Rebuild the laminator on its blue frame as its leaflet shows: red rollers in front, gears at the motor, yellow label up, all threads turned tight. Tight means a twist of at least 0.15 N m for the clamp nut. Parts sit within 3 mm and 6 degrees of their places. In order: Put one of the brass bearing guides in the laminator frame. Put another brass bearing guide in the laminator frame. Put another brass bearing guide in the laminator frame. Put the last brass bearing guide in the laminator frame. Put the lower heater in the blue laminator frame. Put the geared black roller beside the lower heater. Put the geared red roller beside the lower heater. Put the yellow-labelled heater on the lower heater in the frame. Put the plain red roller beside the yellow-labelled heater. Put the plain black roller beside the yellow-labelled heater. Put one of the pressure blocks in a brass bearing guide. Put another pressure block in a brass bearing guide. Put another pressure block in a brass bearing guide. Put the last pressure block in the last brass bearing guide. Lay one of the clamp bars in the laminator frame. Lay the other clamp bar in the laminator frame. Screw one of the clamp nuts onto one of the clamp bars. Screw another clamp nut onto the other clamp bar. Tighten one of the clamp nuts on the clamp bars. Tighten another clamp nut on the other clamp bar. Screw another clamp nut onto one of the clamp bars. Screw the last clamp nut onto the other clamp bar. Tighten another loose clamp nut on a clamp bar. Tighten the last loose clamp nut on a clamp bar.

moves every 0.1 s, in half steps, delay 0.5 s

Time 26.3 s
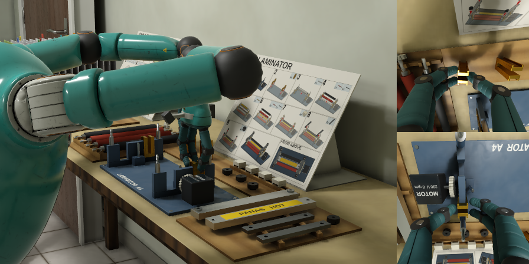C514 R501604611501600502448498586025t500478645i512521647m488520646e518542537 L495610696500600500536500407015t500516646i512484647m488484647e423551712

R504436517 L500426500
R505434541498502499500 L493410493
R505448571 L477406481500498500500
R507470591497504501500e491486591 L456420465502494501500
R510490602500506500500e486494599 L436442451502492501500
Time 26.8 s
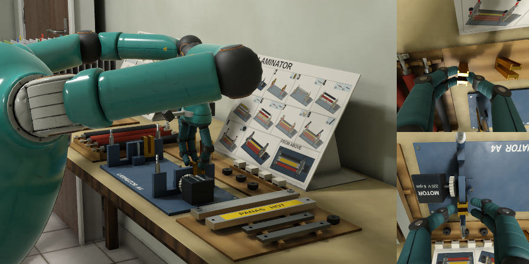C514 R501601611501600502448498586028t500477645i512522647m488522646e518540537 L495607696500600500536500407012t500514645i512485646m488485646e423549712

R509504604e481502599 L425466439502492501500e458470514
R509510604501504498500 L418482435501492503500
R511512603499506497500 L416490434501492503500
R511514603 L414498433501492503500
R510512602501504498500 L419504433501492503500
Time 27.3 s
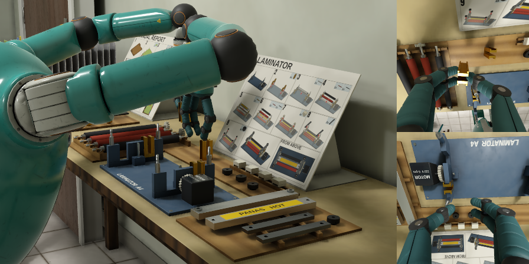C514 R503588628500600501451499587028t500477645i512522647m488522646e516535557 L488585690500600501538501408012t500514645i512485646m488485646e418539713

R509512600501504498500 L422512436501492503500
R510514591501504498500 L433526445499492502500
R509520574 L451542461e491504504
R506526551502502497500 L471548478499498502500
R504528524 L487538490
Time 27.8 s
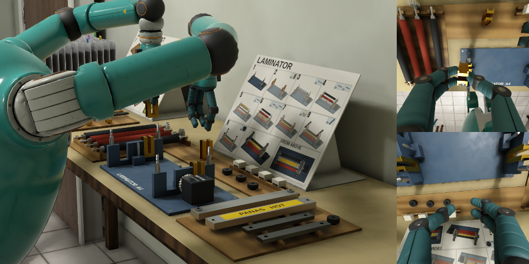C514 R505591656500600500454500589028t500477645i512522647m488522646e506539584 L466581672499600502545502411012t500514645i512485646m488485646e408535716

R503520507 L498524496
R503512499 L501512498
hold
R500500500
hold
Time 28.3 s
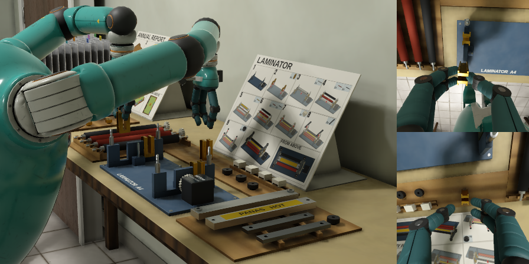C514 R506595674499600499457500590028t500477645i512522647m488522646e492543602 L453589662498600503549503413012t500514645i512485646m488485646e406535717

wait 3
L500500500500498500500
L503504499500496500500
L506508499498496499500
L504508498
L498508499
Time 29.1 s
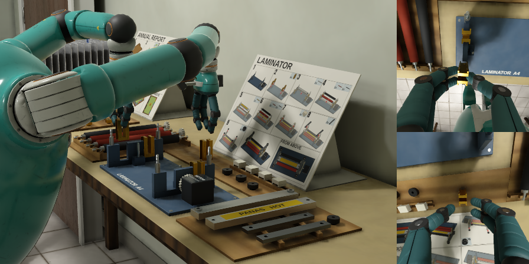C514 R507598675500600500457500590028t500477645i512522647m488522646e492545602 L452592661498600502549503413012t500514645i512485646m488485646e406537717

L497508498
L497506498
L498506499
L502510501
L500498500
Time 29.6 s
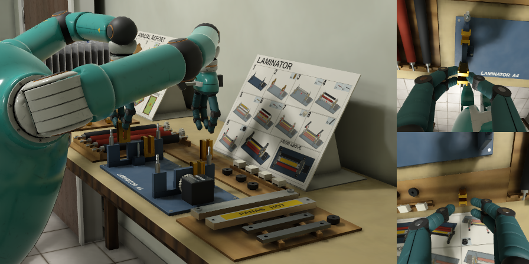C514 R507598675500600500457500590028t500477645i512522647m488522646e492545602 L453594661498600501551502414012t500514645i512485646m488485646e407538717

L500498500
L502500501
hold
hold
hold
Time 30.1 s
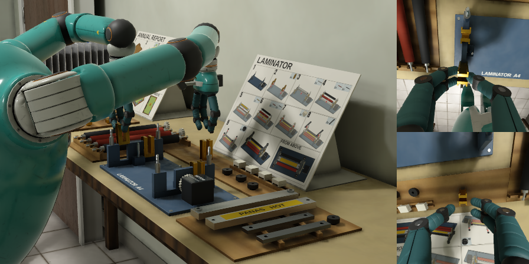C514 R507598675500600500457500590028t500477645i512522647m488522646e492545602 L453595661499600501551502414012t500514644i512485646m488485646e407539717

hold
L500496500t500487495i500510497m500513495
L500494500
L502494501
L503496502502500501500
L502500501t500487495i500509497m500511496
L500502500t500488495i500508497
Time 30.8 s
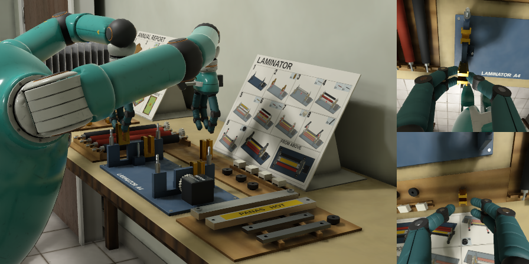C514 R507598675500600500457500590028t500477645i512522647m488522646e492545602 L453595661498600501551502414012t500514645i512485646m488485646e407539717

L498504499
L497506498m500510496
L498508499t500489496
L500500500
L502498501
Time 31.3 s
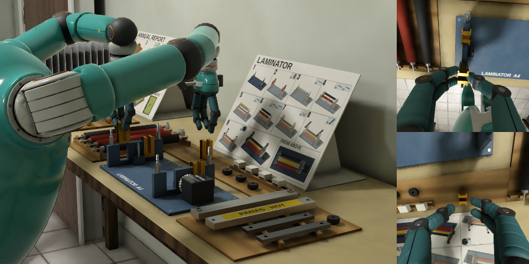C514 R507598675500600500457500590028t500477645i512522647m488522646e492545602 L453594661498600502551503414012t500515645i512485646m488485646e407538717

hold
hold
hold
hold
hold
